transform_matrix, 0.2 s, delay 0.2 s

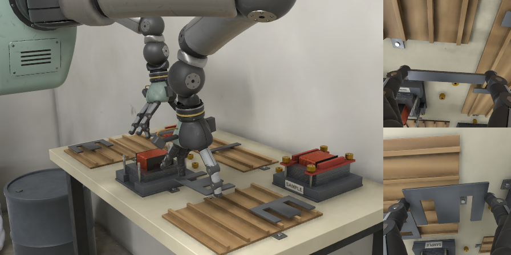R 343 -237 69, 11 3 -99, -4 100 2, 113, tips 0 -67 146, 23 103 129, 0 64 148, -23 103 129. L 497 161 70, -1 -17 -98, 100 1 -1, 113, tips 0 67 146, 23 -103 129, 0 -63 147, -23 -102 129. Base. Camera -221 -1081 470, 53 81 -27, 83 -55 -3
right matrix: -0.993 -0.035 0.110 0.343 -0.032 0.999 0.028 -0.237 -0.111 0.024 -0.994 0.069; gripper: 0.113; thumb: 0.000 -0.067 0.146; index: 0.023 0.103 0.129; middle: 0.000 0.064 0.148; ring: -0.023 0.103 0.129
left matrix: -0.011 1.000 -0.011 0.497 0.985 0.009 -0.175 0.161 -0.175 -0.013 -0.985 0.070; gripper: 0.113; thumb: 0.000 0.067 0.146; index: 0.023 -0.103 0.129; middle: 0.000 -0.063 0.147; ring: -0.023 -0.102 0.129
base: 0.000 0.000 0.000

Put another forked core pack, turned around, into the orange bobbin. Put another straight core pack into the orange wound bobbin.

right matrix: -0.756 -0.647 0.096 0.349 -0.639 0.762 0.106 -0.190 -0.142 0.019 -0.990 0.070; gripper: 0.098; thumb: 0.000 -0.026 0.147; index: 0.023 0.104 0.128; middle: 0.000 0.004 0.141
left matrix: -0.011 1.000 -0.014 0.428 0.984 0.008 -0.177 0.146 -0.177 -0.016 -0.984 0.070; gripper: 0.098; thumb: 0.000 0.025 0.146; index: 0.023 -0.103 0.128; middle: 0.000 -0.002 0.139
